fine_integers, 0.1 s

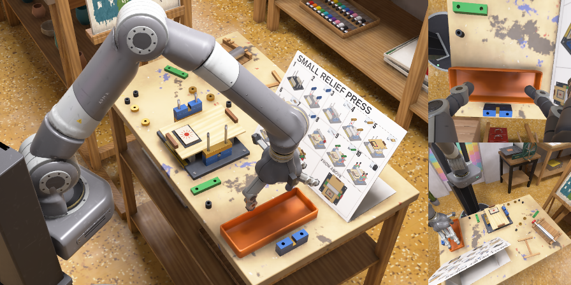R 436 -370 106, 5 11 -99, 92 -39 0, 101, tips 0 -63 176, 30 124 157, 0 61 178, -30 122 159. Base. Camera -462 -835 1305, 57 41 -71, 58 -81 0
43619,-36975,10576,-25554,-16970,-1551,10071,0,-6313,17589,3034,12445,15686,0,6087,17804,-3034,12227,15919,0,0,0

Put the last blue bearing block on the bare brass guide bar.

41450,-42352,9264,-25542,-16967,-1685,10034,0,-6273,17593,3034,12391,15732,0,6086,17809,-3034,12588,15568,-16,1,2
